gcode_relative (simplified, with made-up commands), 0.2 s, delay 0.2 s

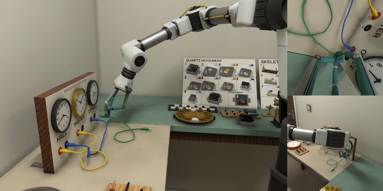R 590 -417 61, 43 -5 -90, 89 -12 43, 15, tips 0 28 181, 6 4 199, -6 4 200. Camera 405 567 433, 3 -96 -27, -100 -3 0

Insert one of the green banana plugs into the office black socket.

G91 G1 X5.8 Y-1.4 Z-0.3 A-0.5 B-0.2 C0.6 S29.4
